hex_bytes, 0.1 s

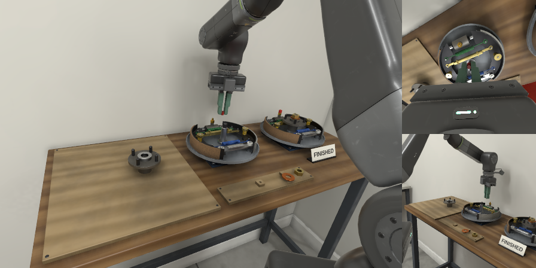R 96 258 730, 0 100 -1, 99 0 13, 9. Base. Camera 386, 4 43 90, 100 -9 0

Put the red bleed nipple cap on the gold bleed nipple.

88E7B88468038007EEFF3800800800
